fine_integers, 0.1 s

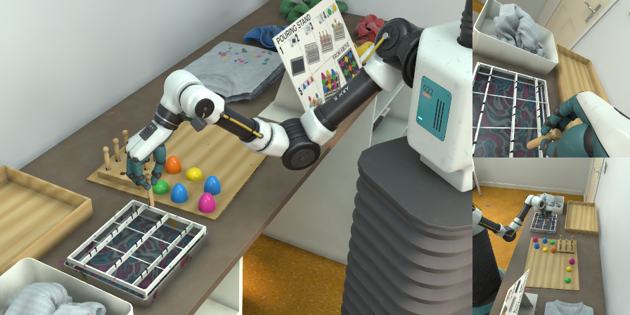R 573 -312 155, 0 0 -100, 100 9 0, 3, tips 15 38 124, 23 55 125, 5 57 125, -10 42 56, -22 42 51. Base. Camera 921 855 1025, -36 -75 -56, -90 43 0
57327,-31245,15480,-21138,-23227,75,292,1532,3793,12394,2341,5519,12496,546,5652,12527,-1002,4210,5619,-2183,4171,5101,0,0,0

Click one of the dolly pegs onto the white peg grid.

54899,-26438,14607,-21445,-23154,-211,0,1653,5343,11808,2205,4741,12203,532,4785,12113,-1057,4162,5679,-2139,4149,5144,3,-1,1
